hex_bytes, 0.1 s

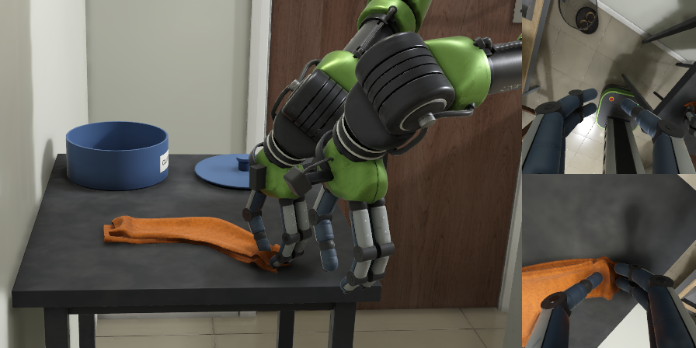R 39 505 1110, -1 100 0, 67 1 -74, 17, tips 0 -17 145, 12 16 147, -12 17 147. L 108 412 867, 0 100 0, -50 0 87, 33, tips 0 26 145, 12 -24 146, -12 -24 147. Base. Camera 523, 1 33 94, 100 -4 0

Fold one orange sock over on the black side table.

8077EC7FC800800800EE080081A8048007E48058007E8807800800800800800800BBF800800800800800800800800800800800800
